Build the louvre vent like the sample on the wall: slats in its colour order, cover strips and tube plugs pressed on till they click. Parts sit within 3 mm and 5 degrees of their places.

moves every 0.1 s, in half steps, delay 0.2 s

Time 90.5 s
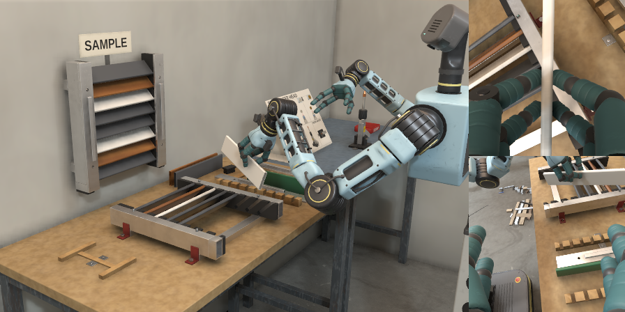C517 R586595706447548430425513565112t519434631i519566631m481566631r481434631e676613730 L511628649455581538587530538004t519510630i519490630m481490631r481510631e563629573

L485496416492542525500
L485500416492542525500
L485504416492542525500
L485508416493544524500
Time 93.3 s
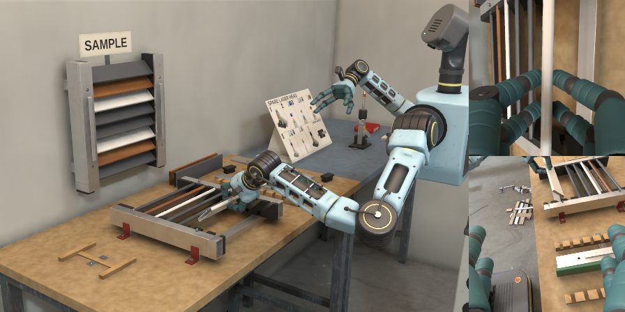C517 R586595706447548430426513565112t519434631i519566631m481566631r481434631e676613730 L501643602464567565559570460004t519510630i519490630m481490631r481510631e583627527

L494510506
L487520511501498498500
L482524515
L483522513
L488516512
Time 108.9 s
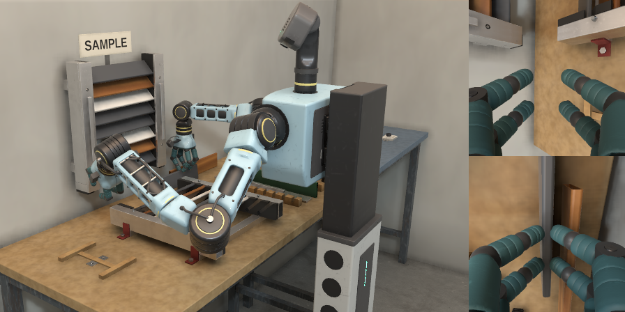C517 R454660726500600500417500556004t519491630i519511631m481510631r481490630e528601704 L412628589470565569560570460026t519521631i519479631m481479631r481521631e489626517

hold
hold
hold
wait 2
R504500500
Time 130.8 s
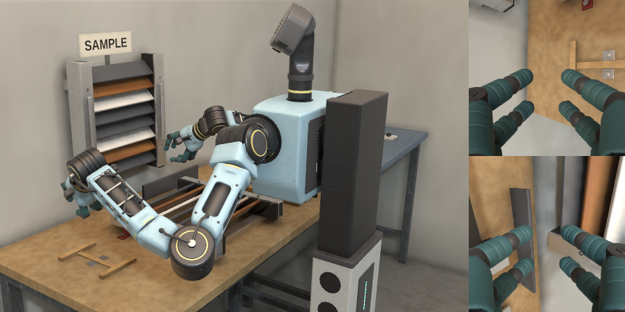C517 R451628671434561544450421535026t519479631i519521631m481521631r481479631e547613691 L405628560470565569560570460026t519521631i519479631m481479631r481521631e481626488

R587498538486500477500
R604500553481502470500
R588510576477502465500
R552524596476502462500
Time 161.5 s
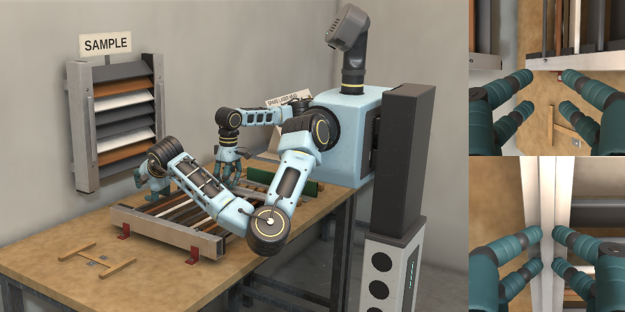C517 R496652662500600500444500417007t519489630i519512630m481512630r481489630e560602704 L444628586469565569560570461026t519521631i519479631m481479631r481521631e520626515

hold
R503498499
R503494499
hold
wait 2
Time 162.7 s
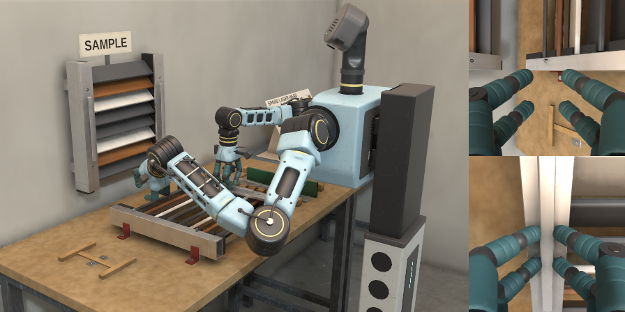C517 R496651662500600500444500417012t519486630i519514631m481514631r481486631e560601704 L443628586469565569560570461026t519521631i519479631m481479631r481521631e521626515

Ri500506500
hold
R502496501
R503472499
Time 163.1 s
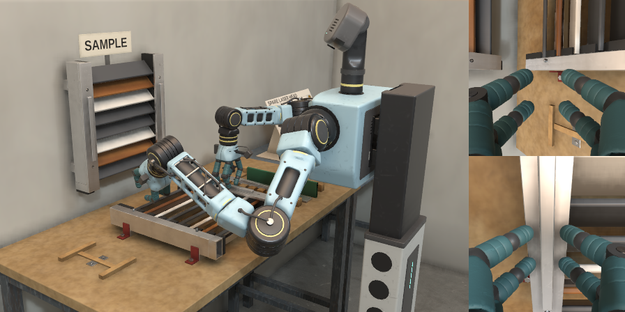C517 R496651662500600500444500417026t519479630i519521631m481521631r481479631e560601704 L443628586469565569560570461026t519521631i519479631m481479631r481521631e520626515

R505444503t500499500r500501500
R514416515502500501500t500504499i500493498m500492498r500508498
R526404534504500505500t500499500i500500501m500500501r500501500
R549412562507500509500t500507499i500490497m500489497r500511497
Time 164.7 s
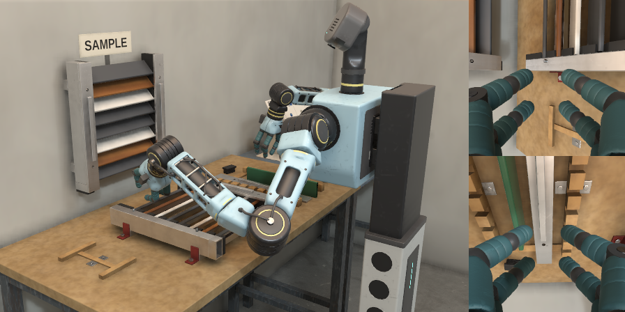C517 R532639711475596516443499418026t519479631i519521631m481521631r481479631e617593729 L444628587469565569560570461026t519521631i519479631m481479631r481521631e521626515

hold
R510506511
hold
hold
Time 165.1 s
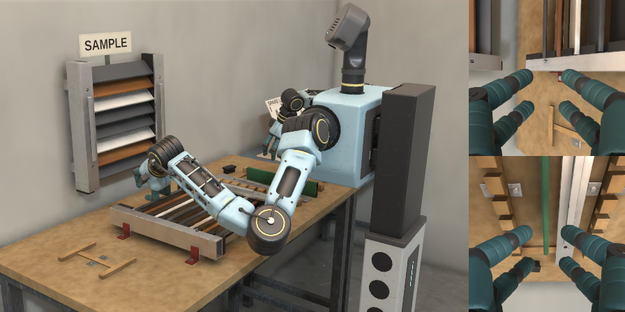C517 R537642718473594519443500418026t519479631i519521631m481521631r481479631e626592728 L444628587469565569560570461026t519521631i519479631m481479631r481521631e520626515

hold
R496516502
R491534507
R484556511
R482570515
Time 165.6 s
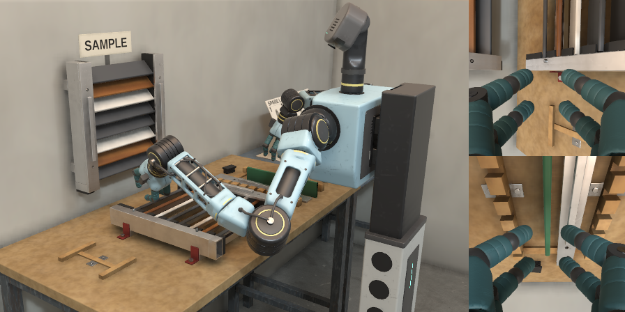C517 R537644718473594519443500418026t519479631i519521631m481521631r481479631e625592728 L444628587469565569560570461026t519521631i519479631m481479631r481521631e520626515

R484572511
R489566507
R496554502501500503500
R500548500
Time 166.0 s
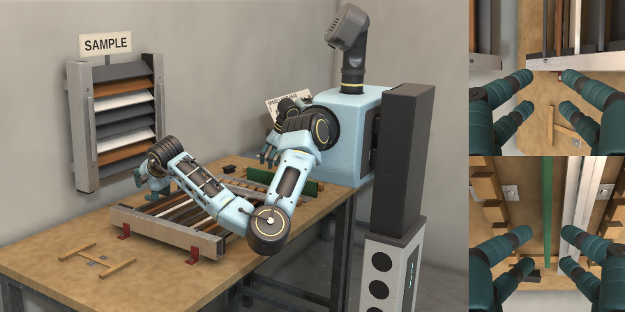C517 R534654720473595519443500418026t519479631i519521631m481521631r481479631e623596727 L444628587469565569560570461026t519521631i519479631m481479631r481521631e520626515

R501540498
R503534499
R502522501
hold
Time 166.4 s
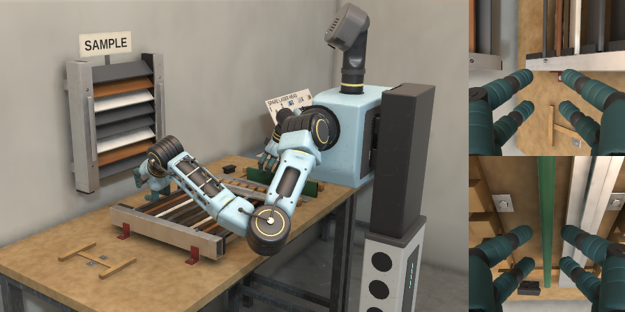C517 R533662720472594519443500418026t519479631i519521631m481521631r481479631e622599727 L444628587469565569560570461026t519521631i519479631m481479631r481521631e521626515

hold
R501500498t500505500i500496500m500495500r500505500
hold
Rt500505500i500496500m500495500r500505500
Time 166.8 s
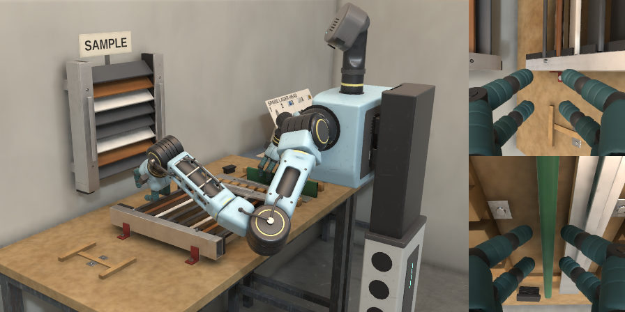C517 R533664720472594519443500418026t519479631i519521631m481520631r481479631e622599727 L444628587469565569560570461026t519521631i519479631m481479631r481521631e520626515

Rt500505500i500496500m500495500r500505500
Rt500505500i500496500m500495500r500505500
Rt500505500i500496500m500495500r500505500
Rt500505500i500496500m500495500r500505500
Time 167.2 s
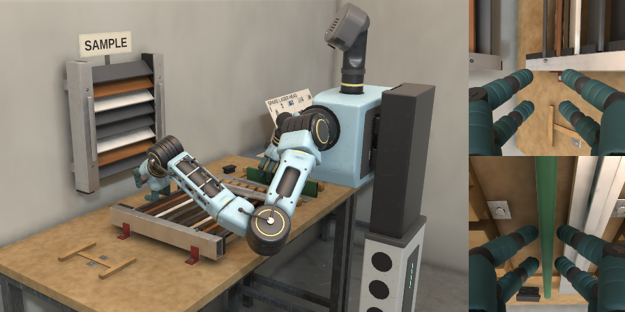C517 R533664720472594519443500418014t519486631i519516631m481514631r481485631e622599727 L444628587469565569560570461026t519521631i519479631m481479631r481521631e520626515

Rt500503500i500496500m500499500r500505500
Rt500499500i500496500r500500499
Rt500505498i500494498m500491497r500507497
Rt500513494i500482492m500479490r500519491
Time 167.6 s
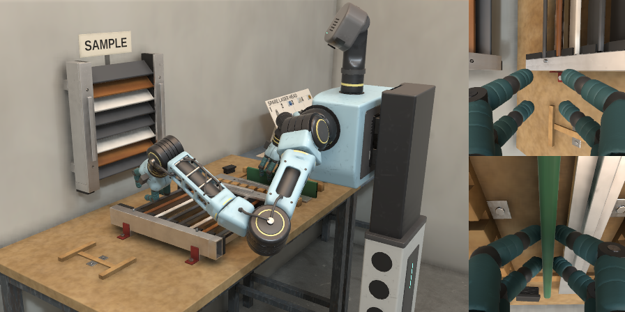C517 R533664720472594519443500418008t519489631i519513631m481513632r481489632e622599727 L444628587469565569560570461026t519521631i519479631m481479631r481521631e520626515

Rt500520489i500473484m500470482r500529483
Rt500520488i500471482m500469480r500530481
Rt500519490
Rr500529482
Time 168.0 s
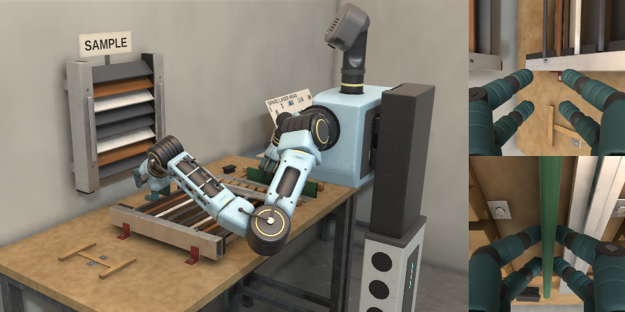C517 R533664720472594519443500418004t519491630i519511631m481510631r481490631e622599727 L444628587469565569560570461026t519521631i519479631m481479631r481521631e520626515

hold
hold
R503474499
R503446499
R503410499e501468505
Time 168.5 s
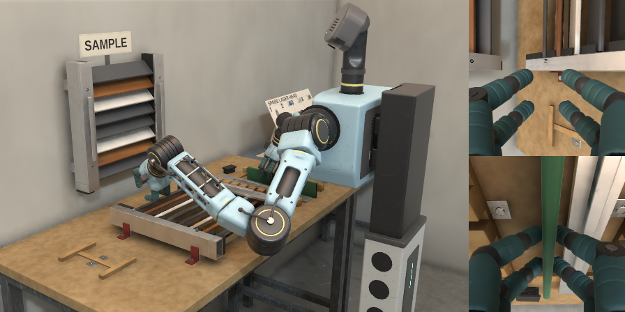C517 R533663720472594519443500418004t519491630i519511631m481510631r481491630e622599727 L444628587469565569560570461026t519521631i519479631m481479631r481521631e520626515

R503390502
R510398511
R515428521
R522488529
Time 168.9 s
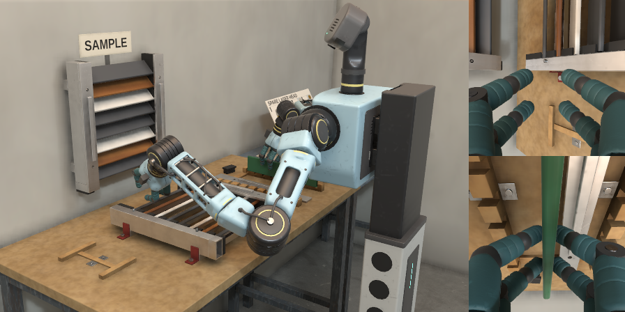C517 R533649721472594519443500418004t519491630i519511631m481510631r481491630e623594728 L444628587469565569560570461026t519521631i519479631m481479631r481521631e520626515

R522540529
R517568522
R512568512
R507548504
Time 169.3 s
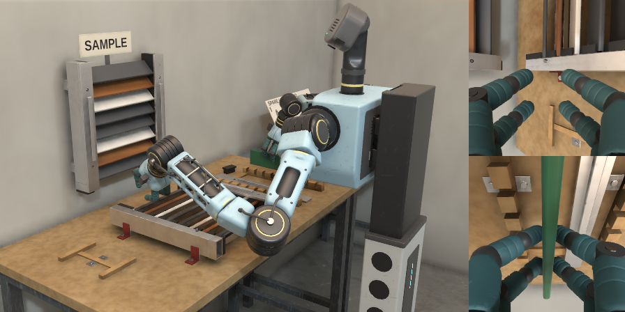C517 R536651725472594519443500418004t519491630i519511631m481510631r481491630e627593727 L444628587469565569560570461026t519521631i519479631m481479631r481521631e520626515

hold
hold
hold
R501500498
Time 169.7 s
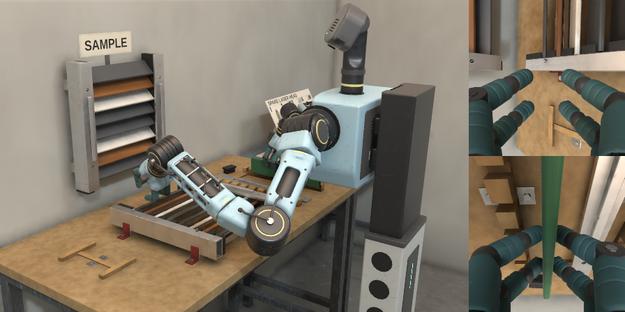C517 R537657726472594519443500418004t519491630i519511631m481510631r481491630e627594727 L444628587469565569560570461026t519521631i519479631m481479631r481521631e520626515

hold
R501500498
R501510498
R502522501497498501500
R502530501497496501500
R502530501497496501500
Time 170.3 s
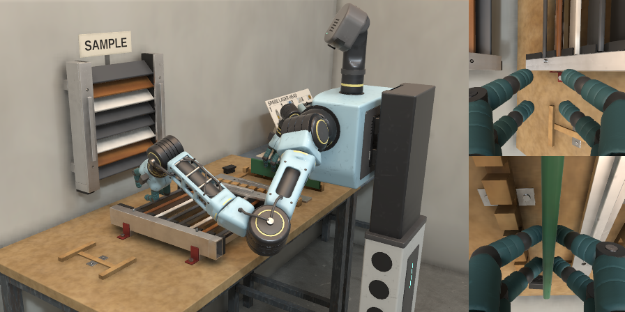C517 R537658725472594519443500418004t519491630i519511631m481510631r481491630e627595727 L444628587469565569560570461026t519521631i519479631m481479631r481521631e520626515

R502524501
R503518499
R503514499
R501512498
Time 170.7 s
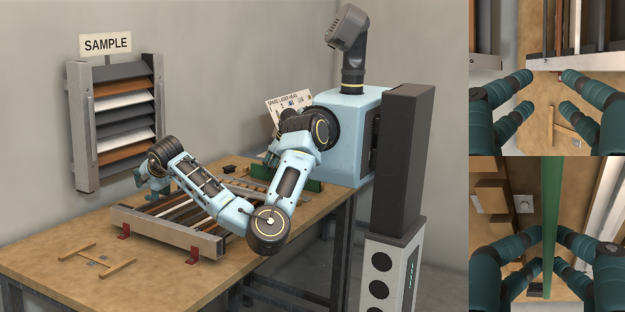C517 R537662726471594517445498417004t519491630i519511631m481510631r481491630e627596727 L444628587469565569560570461026t519521631i519479631m481479631r481521631e520626515

hold
hold
hold
Rt500514493i500477487m500476487r500522488
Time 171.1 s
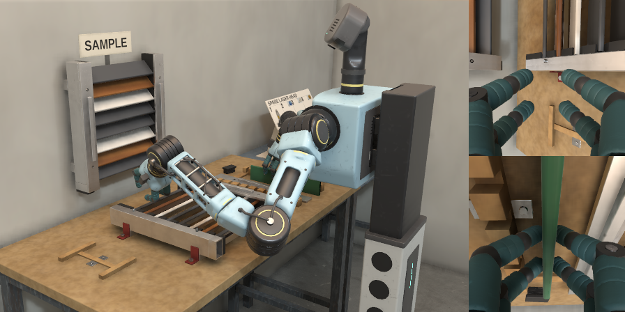C517 R537664726471594517445498417004t519491630i519511630m481510631r481491630e627596727 L444628587469565569560570461026t519521631i519479631m481479631r481521631e520626515

Rt500505498i500492497m500491497r500508497
Rt500499500i500501500m500501500r500499500
Rt500497500i500503500m500503500r500497500
Rt500495500i500505500m500505500r500495500
Rt500491500i500509500m500509499r500491500
Ri500507500
Ri500504500m500505500r500495500
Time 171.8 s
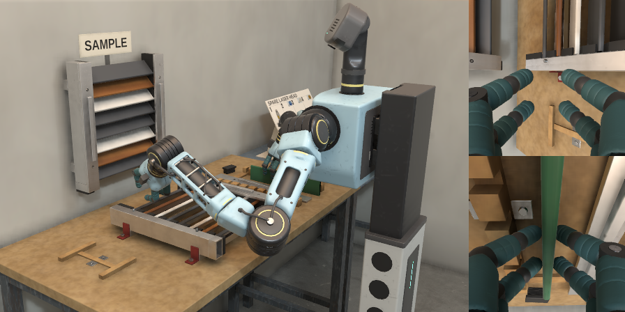C517 R537664726471594517445498417015t519485630i519516631m481516631r481485631e627597727 L444628587469565569560570461026t519521631i519479631m481479631r481521631e520626515

R503496499m500501500
R503476499
R503452499t500503500i500496500m500496500r500503500
R499426497498500499500t500504499i500492498m500492498r500508498
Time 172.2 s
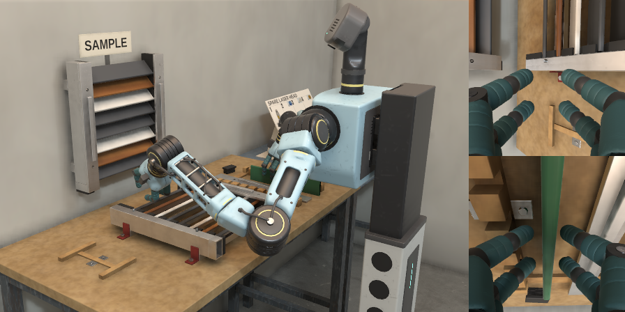C517 R537664726472594517445498417024t519480630i519520631m481520631r481480631e627596727 L444628587469565569560570461026t519521631i519479631m481479631r481521631e520626515

R496410491498500496500t500503500i500497500m500497500r500503500
R483418474491500488500t500506499i500490497m500490497r500510497
R471436455486500477500t500500501i500501501m500501501r500499501e423500512
R458460438482502468500t500505498i500491497m500491497r500509497e391510512
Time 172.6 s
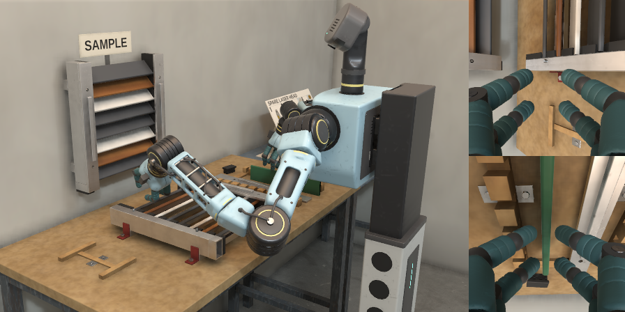C517 R536652724473595516445498417014t519484630i519515630m481514630r481486630e626594727 L444628587469565569560570461026t519521631i519479631m481479631r481521631e520626515

R453478430479502464500t500498501i500504502m500504502r500496502
R459488436483502466500t500498501m500504501
R467494446486500473500i500506502m500506502r500494502
R481496465491500483500
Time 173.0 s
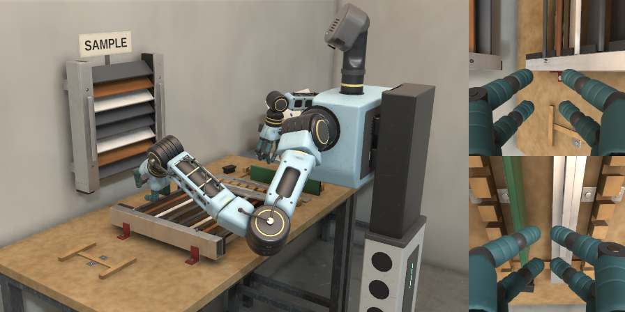C517 R529647715490599506443499418012t519485630i519513630m481513630r481487630e609596729 L443628587469565569560570461026t519521631i519479631m481479631r481521631e520626515

hold
R500498493498500496500
hold
hold
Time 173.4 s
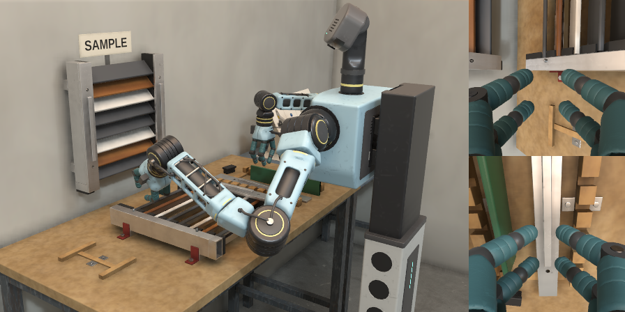C517 R527646710498600502443500418016t519484631i519516631m481516631r481484631e602597728 L444628587469565569560570461026t519521631i519479631m481479631r481521631e520626515

hold
R502524501
R501550503
R501578503
R501590503
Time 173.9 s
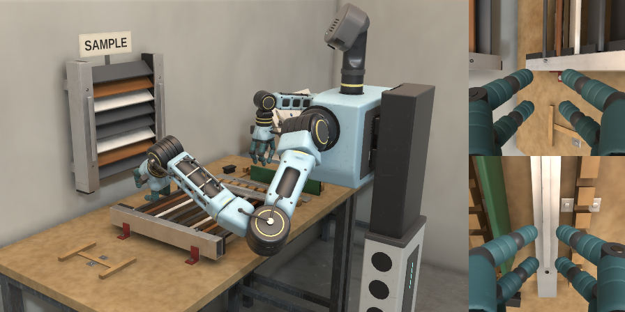C517 R527648710499600501443500417016t519484631i519516631m481516631r481484631e602598728 L444628587469565569560570461026t519521631i519479631m481479631r481521631e520626515

R502586501
R500576500
R501560498
R502546501
